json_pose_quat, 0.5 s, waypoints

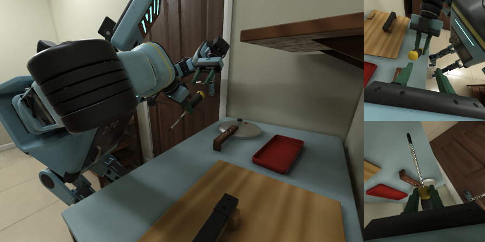R 412 36 180, 33 56 -76, -74 65 16, 26. L 446 141 271, -34 -62 -71, -88 47 1, 58. Base. Camera 540 -568 349, -23 91 -33, 97 24 -3
{"right": {"position": [0.412, 0.036, 0.180], "rotation": [0.280, -0.364, 0.864, 0.209], "gripper": 0.026}, "left": {"position": [0.446, 0.141, 0.271], "rotation": [0.331, 0.476, -0.791, 0.195], "gripper": 0.058}, "base": [0.000, 0.000, 0.000]}

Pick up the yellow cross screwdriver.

{"right": {"position": [0.407, 0.070, 0.188], "rotation": [0.327, -0.475, 0.793, 0.196], "gripper": 0.000}}
